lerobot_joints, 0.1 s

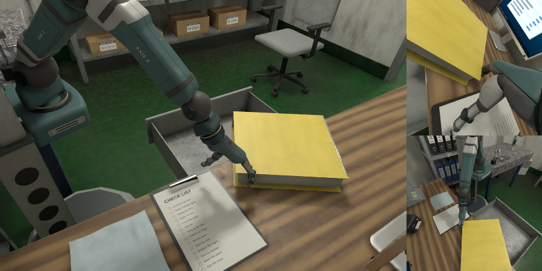R joints 66 38 100 11 -2, 314 -533 222, -7 10 -99, 43 -89 -11, 96, tips 15 -24 117, 16 119 117, 4 116 120. Torso joints 548. Camera -122 -859 826, 54 53 -65, 71 -71 2
{"j1.pos": 65.7, "j2.pos": 38.3, "j3.pos": 100.5, "j4.pos": 10.8, "j5.pos": -2.0, "grip.pos": 100, "thumb_x.pos": 14.8, "thumb_y.pos": -23.5, "thumb_z.pos": 116.8, "index_x.pos": 15.9, "index_y.pos": 118.7, "index_z.pos": 116.6, "middle_x.pos": 3.6, "middle_y.pos": 115.7, "middle_z.pos": 120.0, "t1.pos": 547.6}

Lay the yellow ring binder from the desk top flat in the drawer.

{"j1.pos": 64.3, "j2.pos": 38.5, "j3.pos": 99.9, "j4.pos": 11.9, "j5.pos": -2.8, "grip.pos": 100, "thumb_x.pos": 14.8, "thumb_y.pos": -19.6, "thumb_z.pos": 118.6, "index_x.pos": 21.3, "index_y.pos": 110.5, "index_z.pos": 121.7, "middle_x.pos": 4.1, "middle_y.pos": 111.2, "middle_z.pos": 122.7, "t1.pos": 547.4}
